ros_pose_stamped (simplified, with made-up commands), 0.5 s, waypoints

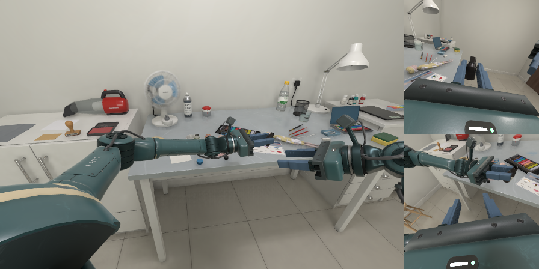R 538 87 177, 7 90 -42, 100 -8 0, 51. L 665 173 151, 68 -73 10, -73 -68 -1, 24. Camera 103 54 457, 70 52 -48, 59 -80 0
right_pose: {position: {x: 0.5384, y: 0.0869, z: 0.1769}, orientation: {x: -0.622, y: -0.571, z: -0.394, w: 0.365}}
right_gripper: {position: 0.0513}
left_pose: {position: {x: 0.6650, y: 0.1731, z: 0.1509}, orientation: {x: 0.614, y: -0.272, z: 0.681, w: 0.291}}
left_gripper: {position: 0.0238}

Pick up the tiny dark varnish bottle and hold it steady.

right_pose: {position: {x: 0.5382, y: 0.0868, z: 0.1772}, orientation: {x: -0.622, y: -0.570, z: -0.394, w: 0.365}}
left_pose: {position: {x: 0.6010, y: 0.1461, z: 0.1653}, orientation: {x: 0.478, y: -0.359, z: 0.647, w: 0.474}}
left_gripper: {position: 0.0000}
